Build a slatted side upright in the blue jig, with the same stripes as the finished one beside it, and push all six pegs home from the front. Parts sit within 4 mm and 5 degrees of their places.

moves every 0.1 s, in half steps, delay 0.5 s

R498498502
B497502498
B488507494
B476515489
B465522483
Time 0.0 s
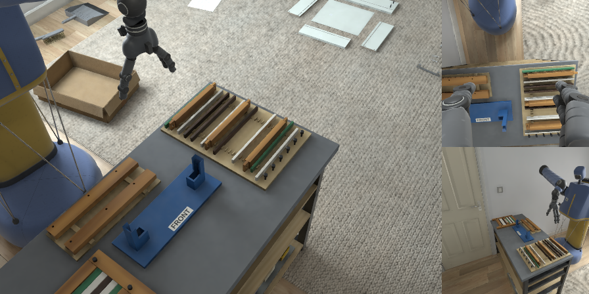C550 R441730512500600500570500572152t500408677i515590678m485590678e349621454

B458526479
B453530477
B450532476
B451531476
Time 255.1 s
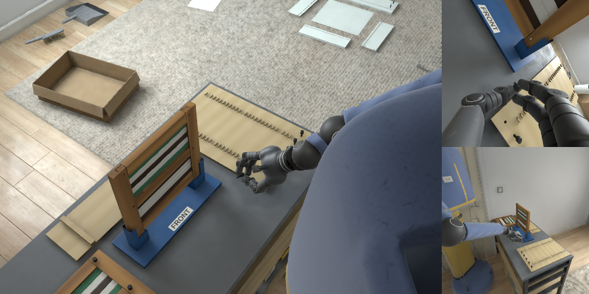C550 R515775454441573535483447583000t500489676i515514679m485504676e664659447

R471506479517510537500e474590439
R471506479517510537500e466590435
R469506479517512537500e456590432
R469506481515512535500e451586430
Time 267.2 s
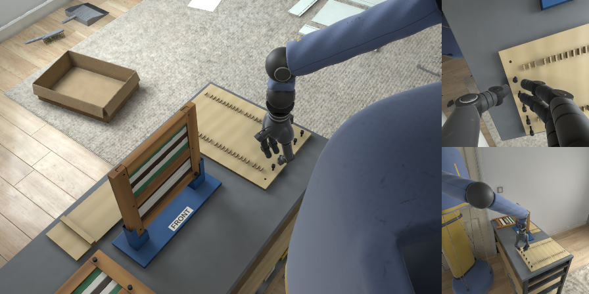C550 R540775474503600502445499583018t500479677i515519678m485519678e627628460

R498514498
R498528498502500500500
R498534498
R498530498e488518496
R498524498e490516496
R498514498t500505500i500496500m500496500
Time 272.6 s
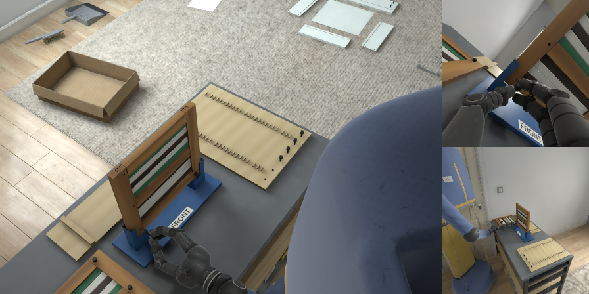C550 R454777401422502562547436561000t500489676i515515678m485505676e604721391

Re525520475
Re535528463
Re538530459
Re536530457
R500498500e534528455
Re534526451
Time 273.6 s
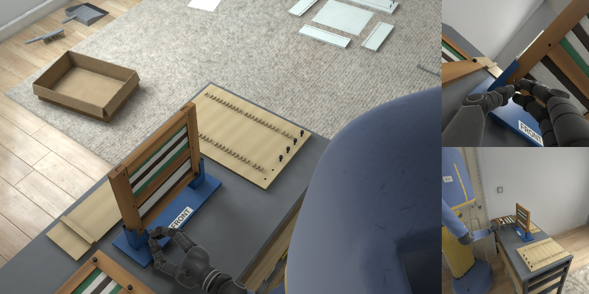C550 R454777401422502562547436561000t500489676i515515678m485505676e612728381

R500498498e520520443
Re516518441
Re512516442
Re510516440
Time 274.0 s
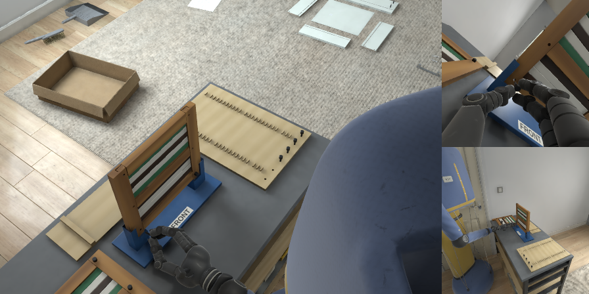C550 R454777401422502562547436561000t500489676i515515678m485505676e619733370

Re508514440
R500498500e506512440
R498498500500502502500e498508448
R496500498496504506500e489506464
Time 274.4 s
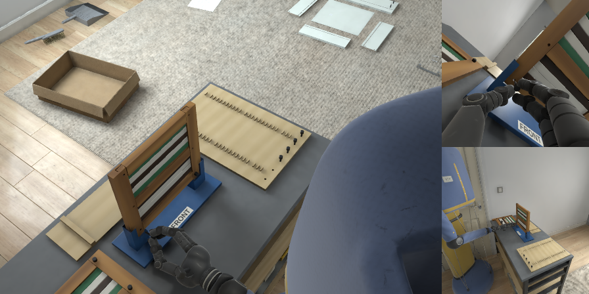C550 R454777401421502562547436561000t500488677i515514678m485505676e623738357

R492500498494506508500
R492500498494508508500
R492500500494508510500
R492500500494508510500
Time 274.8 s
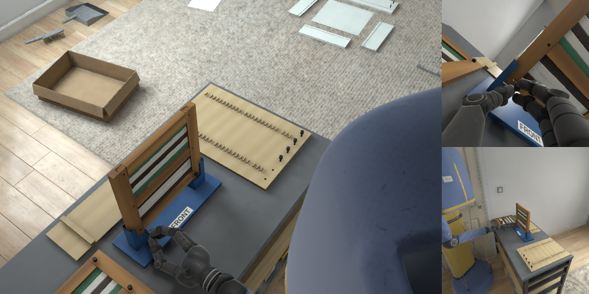C550 R454777401421502562547436561000t500488677i515514678m485505676e625741344

R490500498492508508500
R490498498492506508500
R492498500494506508500
R492500502494506508500
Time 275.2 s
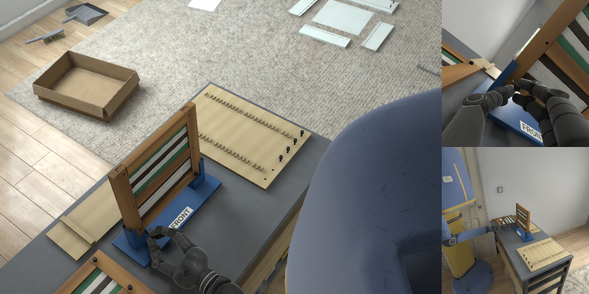C550 R453777401424501565552441562000t500488677i515514678m485505676e622742337

R488500504496504506500
R488498506
R490498506
R490498506
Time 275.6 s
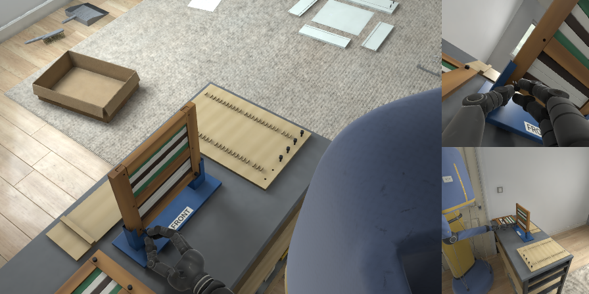C550 R451777401428499569560449562000t500488677i515514678m485505676e616742331

hold
hold
R496498502
R500496500
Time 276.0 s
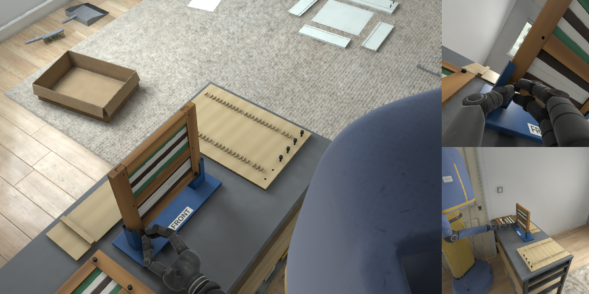C550 R450777402430498571563453562000t500489677i515514678m485505676e612741328

R506496496
R512496490
R515496487
R515494487e516502501
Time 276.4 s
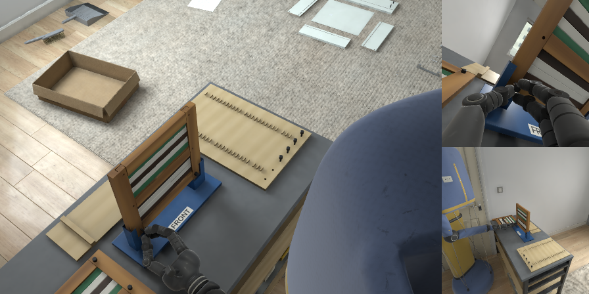C550 R449777402430498571563453562000t500489676i515514678m485505676e612741328

R508496492
hold
hold
hold
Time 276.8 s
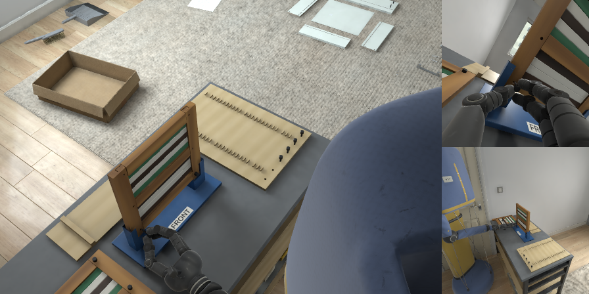C550 R451777401430499571563453562000t500488677i515514678m485505676e614742328

hold
hold
R500498500
R502498504500502500500 B499499502
R504498510 B498499505
